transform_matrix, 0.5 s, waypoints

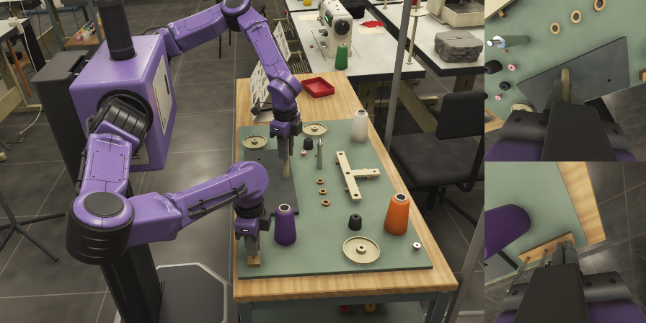R 333 -309 859, 0 0 -100, -28 -96 0, 7. L 451 3 916, 0 0 -100, -59 -80 0, 17. Base. Camera 343 -995 1589, -2 82 -57, 100 -3 -8
right matrix: 0.959 -0.284 0.001 0.333 -0.284 -0.959 0.002 -0.309 0.000 -0.002 -1.000 0.859; gripper: 0.007
left matrix: 0.804 -0.595 -0.001 0.451 -0.595 -0.804 0.002 0.003 -0.002 -0.002 -1.000 0.916; gripper: 0.017
base: 0.000 0.000 0.000

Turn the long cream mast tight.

right matrix: 0.959 -0.284 0.003 0.333 -0.284 -0.959 0.003 -0.309 0.002 -0.004 -1.000 0.859; gripper: 0.000
left matrix: 0.909 0.416 -0.003 0.452 0.416 -0.909 0.002 0.003 -0.002 -0.003 -1.000 0.916; gripper: 0.028
